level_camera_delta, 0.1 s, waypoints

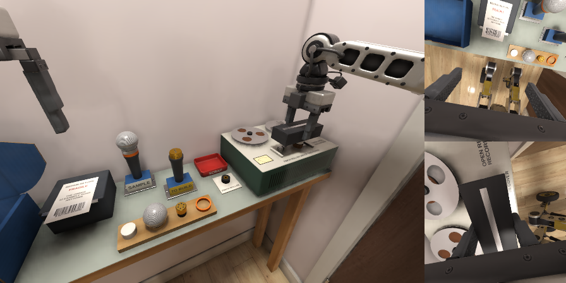R 248 211 428, 0 100 0, 41 0 -91, 54. L -255 84 172, 0 100 0, 92 0 39, 110. Base. Camera 1134, 0 50 87, 100 0 0

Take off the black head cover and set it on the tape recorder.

R496500507500499500490 L500500500 B500500500
